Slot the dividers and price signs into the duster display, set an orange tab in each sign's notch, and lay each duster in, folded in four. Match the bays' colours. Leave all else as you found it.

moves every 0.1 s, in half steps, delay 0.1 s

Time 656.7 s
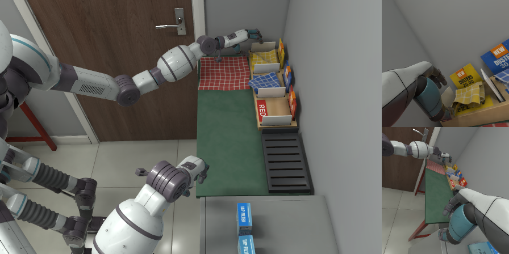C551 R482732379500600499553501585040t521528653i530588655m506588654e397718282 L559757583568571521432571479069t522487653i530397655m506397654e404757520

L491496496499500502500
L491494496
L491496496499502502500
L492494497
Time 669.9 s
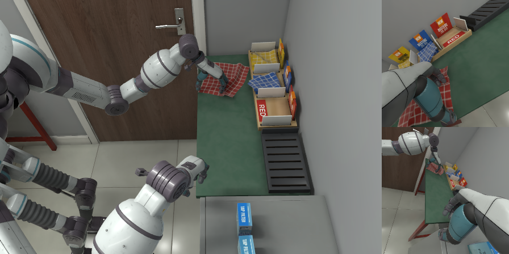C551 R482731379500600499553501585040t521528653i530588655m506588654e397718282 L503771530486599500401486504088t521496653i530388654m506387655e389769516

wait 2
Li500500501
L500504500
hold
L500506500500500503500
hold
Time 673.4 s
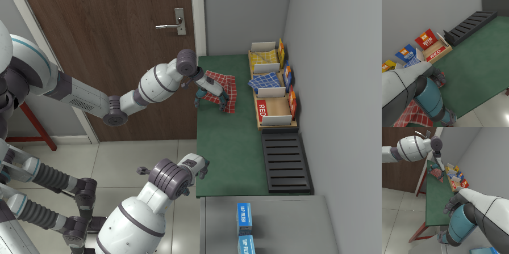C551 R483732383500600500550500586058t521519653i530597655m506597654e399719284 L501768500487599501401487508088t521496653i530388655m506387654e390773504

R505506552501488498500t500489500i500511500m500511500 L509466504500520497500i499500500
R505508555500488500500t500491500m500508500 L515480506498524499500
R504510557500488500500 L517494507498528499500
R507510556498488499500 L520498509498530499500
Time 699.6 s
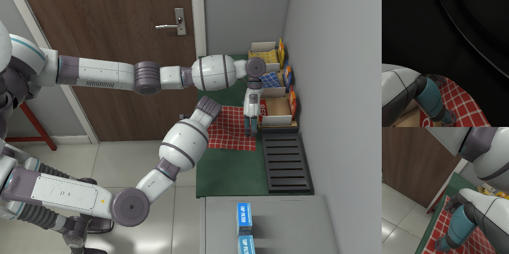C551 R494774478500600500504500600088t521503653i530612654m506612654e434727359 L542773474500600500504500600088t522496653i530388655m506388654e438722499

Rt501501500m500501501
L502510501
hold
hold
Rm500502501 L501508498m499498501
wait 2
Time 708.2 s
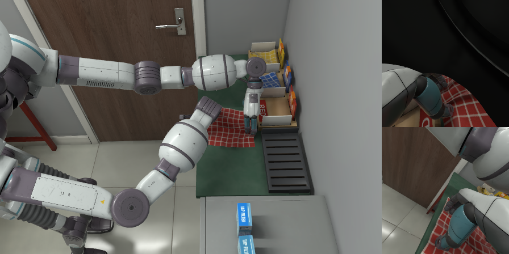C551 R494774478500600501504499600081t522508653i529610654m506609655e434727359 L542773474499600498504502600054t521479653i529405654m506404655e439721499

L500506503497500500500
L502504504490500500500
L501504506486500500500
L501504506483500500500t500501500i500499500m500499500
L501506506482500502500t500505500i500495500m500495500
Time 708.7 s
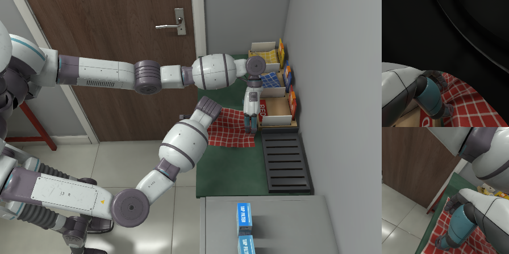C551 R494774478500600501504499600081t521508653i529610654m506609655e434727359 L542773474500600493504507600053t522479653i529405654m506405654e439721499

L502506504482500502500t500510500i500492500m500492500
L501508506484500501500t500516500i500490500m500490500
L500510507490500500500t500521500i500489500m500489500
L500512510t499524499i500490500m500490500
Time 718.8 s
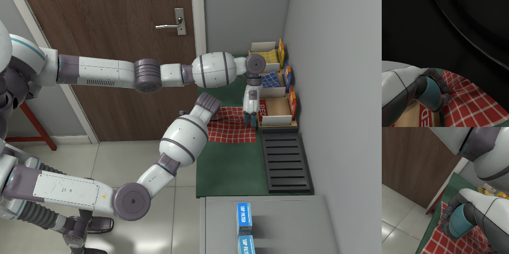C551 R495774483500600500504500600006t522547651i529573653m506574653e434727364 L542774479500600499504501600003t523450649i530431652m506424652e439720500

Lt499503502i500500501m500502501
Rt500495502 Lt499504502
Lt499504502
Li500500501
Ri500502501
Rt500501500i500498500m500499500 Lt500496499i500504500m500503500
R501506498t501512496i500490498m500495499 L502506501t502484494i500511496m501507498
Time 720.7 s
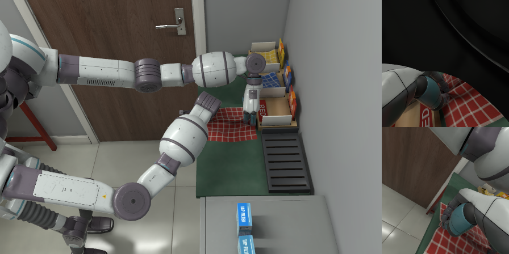C551 R494774483500600500504500600000t521553650i529569654m506567653e434727364 L542774480500600499504501600000t520449651i531434653m506434652e439720501

hold
Lm500508497
Lt504472488i496520491
hold
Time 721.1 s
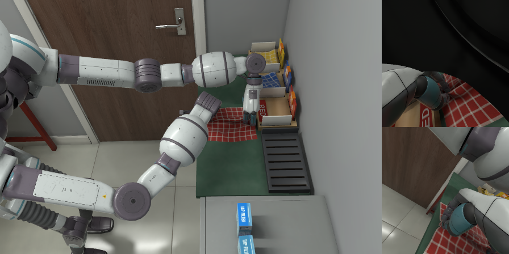C551 R494774483500600500504500600000t521553650i529569654m506566653e434727364 L542774480500600499504501600000t521450651i533435654m506434653e439720501

Li496520491m501508496
Lt506471487i499522490m501509496
hold
R501500498 L500500500
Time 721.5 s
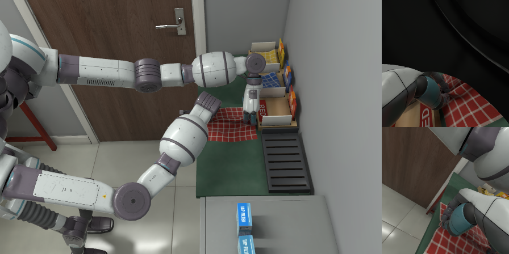C551 R494774483500600500504500600000t521553650i529569654m506566653e434727364 L542774480500600499504501600000t520450651i531435654m505435653e439720501

R501498498 Li501522490
R500496500 L502498501t507470487m502509496
R500494500 L502494501
R500494500 L500492500
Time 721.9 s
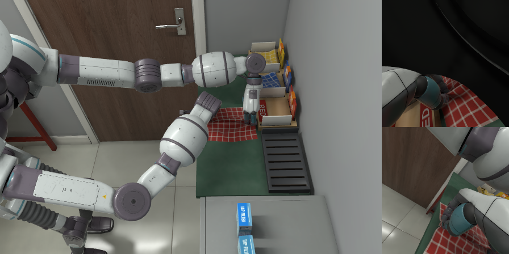C551 R495774482500600499504501600000t521553650i529569654m506566653e434726364 L542773480500600499504501600000t519450652i529435654m505435653e439720501

R500492500 L500492500
R499492502 L500492500i499523489m500510495
R500490500 L502490501
R498488499 L500488500
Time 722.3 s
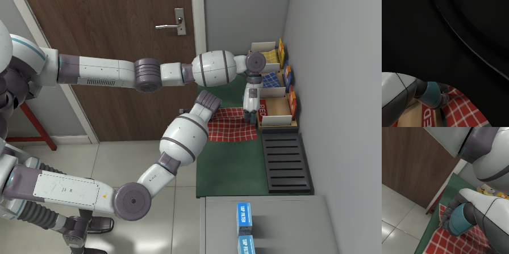C551 R495772482500600500504500600000t521553650i529569654m506566653e435726364 L542771480500600499504501600000t520450652i530435654m506435653e439720501

R498486499 L500486500t506469486
R500486500 L500486500i498522490
R500486500 L500486500
R500486500 L500486500
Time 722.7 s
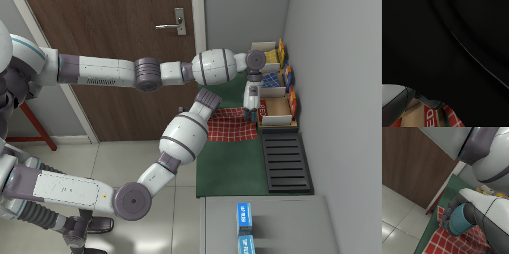C551 R495769482500600500504500600000t521553650i529569654m506566653e435725363 L543769480500600499504501600000t520450652i530435654m505435653e439719501

R498488499 L502488501i500523489
R500488500 L502488501
R500488500 L500490500
R500488500 L500490500
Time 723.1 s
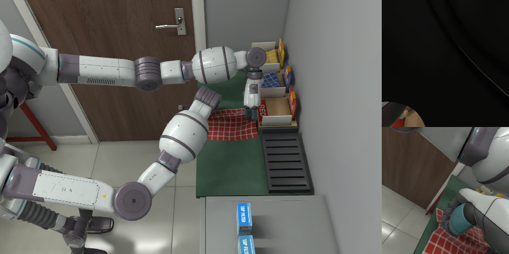C551 R494766482500600499504501600000t521553650i529569654m506566653e436724363 L543766480500600499504501600000t520450652i530435654m505435653e439718502

R500492500 L500492500
R501496498 L500494500
R500498500
hold
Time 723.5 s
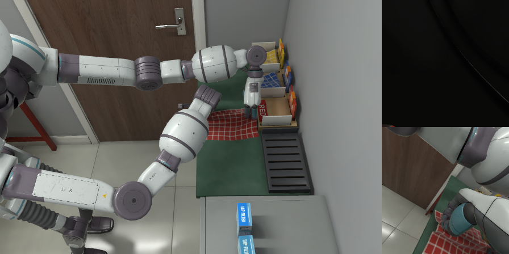C551 R494765482500600499504501600000t521553650i529569654m506566653e436723363 L543764480500600499504501600000t520450652i531435654m505435653e439718502

hold
hold
R498496499 L497496500
R498490499 L497490500
R496482499 L496482502
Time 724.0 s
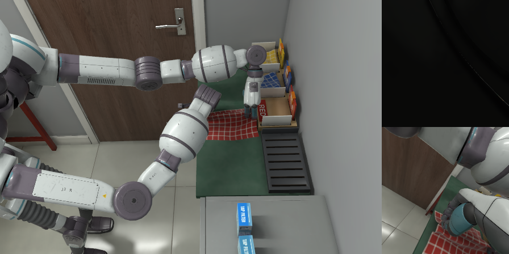C551 R494764482500600499504501600000t521553650i529569654m506566653e436723363 L542763480500600499504501600000t520450652i531435654m505435653e439718502

R494476501 L494476501
R493470500 L492472501
R493466500 L492468501500498500500
R492466501502498501500 L492466501
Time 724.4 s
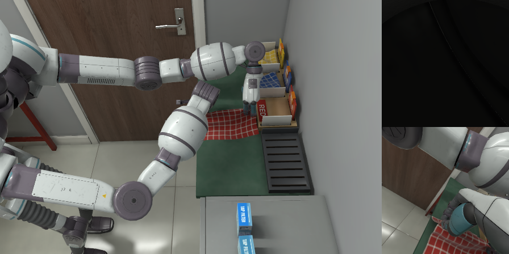C551 R493758482500600500504500600000t521553650i529569654m506566653e437721362 L541758480500600499504501600000t520450652i531435654m505435653e438719503

R490466500e508482496 L492466501
R490466500 L489468502
R488466499 L489468502
R486470500499500502500 L486470502
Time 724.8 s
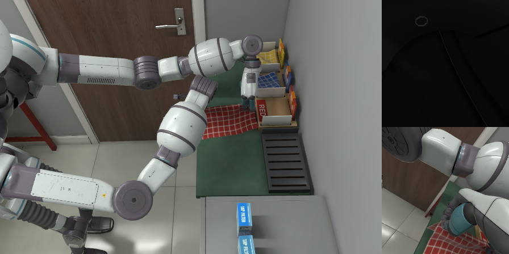C551 R491751482500600500504500600000t521553650i529569654m506566653e438718361 L539751481500600499504501600000t520450652i531435654m505435653e437720505

R486468500 L485470504
R484468501 L483472503
R483470500 L483472503e492502521
R482470502 L482472504e491498533
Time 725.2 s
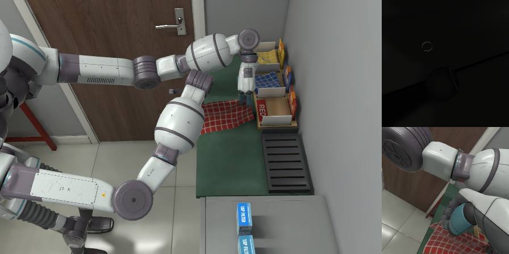C551 R488744482500600500504500600000t521553650i529569654m506566653e439715360 L536744481500600499504501600000t520450652i531435654m505435653e436721507

R482472502 L481470506502500501500e492492536
R482474502 L483474503e491494530
R484478498 L486478502e493494524
R488484499 L489486502e493496520
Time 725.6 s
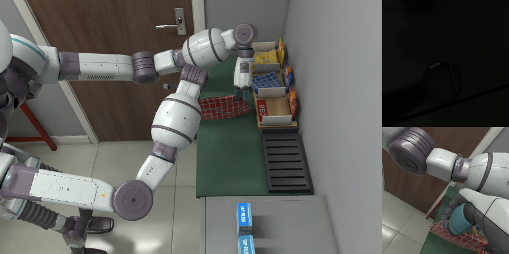C551 R484738482500600500504500600000t521553650i529569654m506566653e440713359 L532738482500600500504500600000t520450652i531435654m505435653e434721514

R492488501 L493488503e496494517
R496496502 L496494502e497496510
R499498502
L500500500
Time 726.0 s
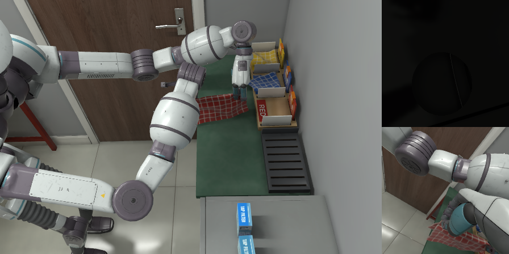C551 R482736482500600500504500600000t521553650i529569654m506566653e440713358 L531736483500600500504500600000t520450652i531435654m505435653e433720517

hold
hold
hold
hold
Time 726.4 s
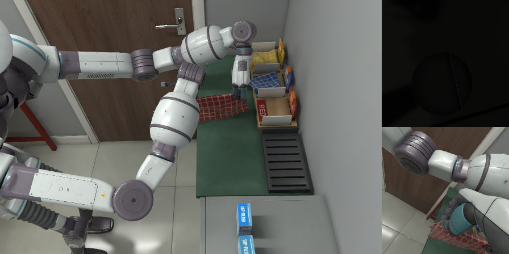C551 R482736482499600500504500600000t521553650i529569654m506566653e440712358 L531736482500600500504500600000t520450652i531435654m505435653e433720517

hold
hold
hold
hold
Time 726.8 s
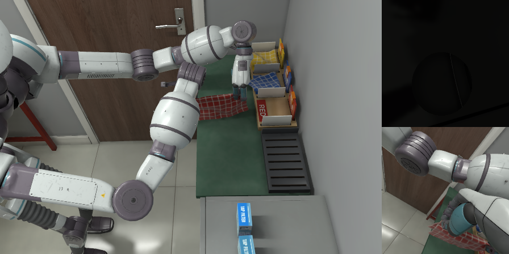C551 R482736482499600500504500600000t521553650i529569654m506566653e440712358 L531736483500600500504500600000t520450652i531435654m505435653e433720517

hold
hold
hold
hold
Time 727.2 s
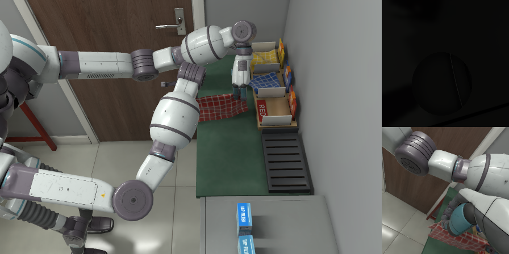C551 R482736482499600500504500600000t521553650i529569654m506566653e440712358 L531736483500600500504500600000t520450652i531435654m505435653e433720517

hold
hold
hold
hold
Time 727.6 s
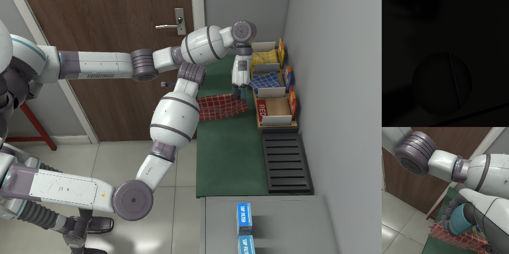C551 R482736482499600500504500600000t521553650i529569654m506566653e440712358 L531736483500600500504500600000t520450652i531435654m505435653e433720517

hold
R501504496 L501504496501500498500
R500508490503500500500 L499508492e497500508
R498512486 L499512487503500500500e497496510
R497514480503500500500 L499514484503500500500e497498508
R497518476504500501500 L498520479503500500500e498506499
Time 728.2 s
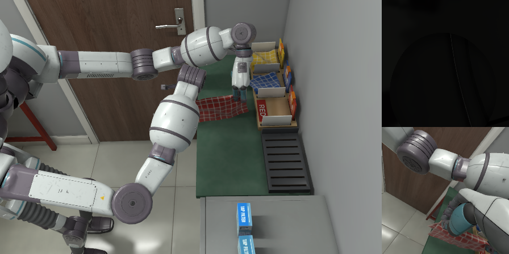C551 R482737481500600501504499600000t521553650i529569654m506566653e439714356 L531738481500600501504499600000t520450652i531435654m505435653e433719519

R500522473506500499500 L497524476504500501500
R497522473506500499500 L499524474
R497522473 L497522476503500500500
R499524474504500501500 L498522479504500498500
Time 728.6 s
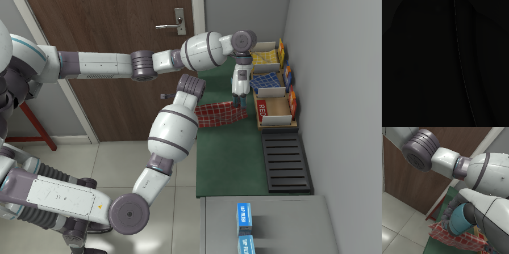C551 R482742476500600504504496600000t521553650i529569654m506566653e436718350 L530742476500600504504496600000t520450652i531435654m505435653e432721517

R499522474 L498524479504500498500
R497524473504500501500 L499526477504500501500
R499522474504500501500 L497524476504500501500
R499526474504500501500e485514470 L497522476503500500500
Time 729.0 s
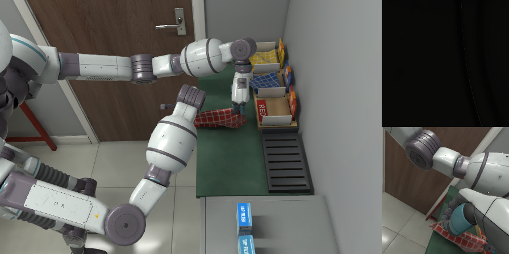C551 R481746470500600507504493600000t521553650i529569654m506566653e433723344 L530748472501600507504493600000t520450652i531435654m505435653e432724515

R497524476 L497522476503500500500
R499524474503500500500 L499522477503500500500
R499522474504500501500 L497524476506500499500
R500524473504500501500 L497524476
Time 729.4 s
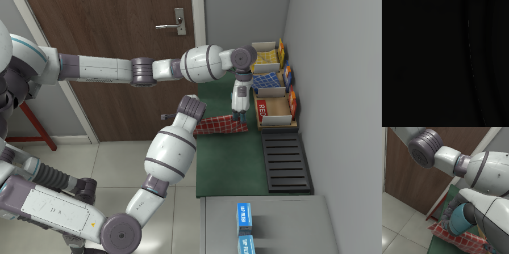C551 R481752465500600510504490599000t521553650i529569654m506566653e430726338 L529752467501600510504490599000t520450652i531435654m505435653e432726513

R498522472506500499500 L499522474503500500500
R497522473 L499522474503500500500
R497524473503500500500 L497520473504500501500
R499520474504500501500 L497520473506500499500
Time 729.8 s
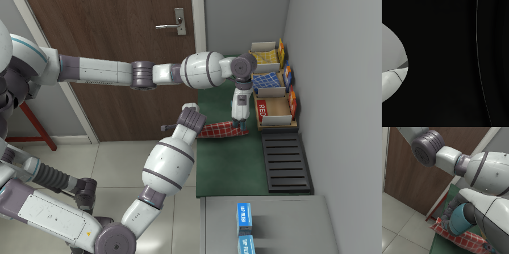C551 R480757459501599513504487599000t521553650i529569654m506566653e426730332 L529757462501599513504487599000t520450652i531435654m505435653e431728510

R498520472504500501500 L499520474
R498520472504500501500 L499520474503500500500
R497520473 L497516473504500501500
R496520470503500500500 L495516472
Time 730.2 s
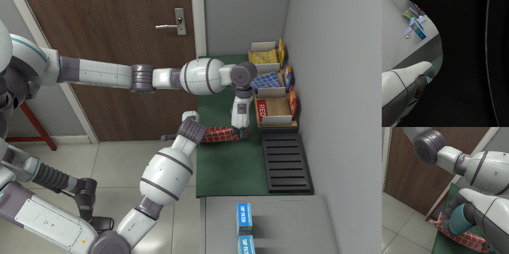C551 R480761453501599517504483599000t521553650i529569654m506566653e421734327 L529762456501599516504484599000t520450652i531435654m505435653e432730507

R498518469506500499500 L496516470504500498500
R498516469 L498516472504500498500
R498518469503500500500 L496514470504500501500
R496516470504500501500 L496514470
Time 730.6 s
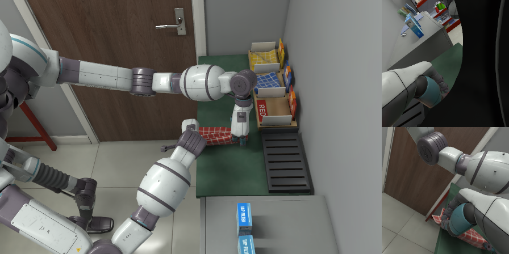C551 R479765447501598519504481598000t521553651i529569654m506566653e417737321 L528765450502598519504481598000t520450652i531435654m505435653e432731503

R498516469 L498514469503500500500
R499514467503500500500 L496514470504500498500
R498512469503500500500 L496512470503500500500
R496512470504500501500e484502474 L496510470503500500500
